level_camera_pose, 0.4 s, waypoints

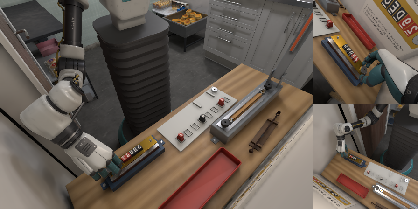R -174 475 207, 4 100 -2, 87 -4 -49, 31, tips 15 24 124, 24 69 125, 7 70 125, -10 40 66, -21 39 59. Base. Camera 551, -6 73 68, 100 8 0
R457619302504600498587496451031t500500500i500500500m500500500r500500500l500500500 B500500500

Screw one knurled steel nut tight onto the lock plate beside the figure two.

R456619301504600498587496451021t500506501i499499500m500493500l500501499
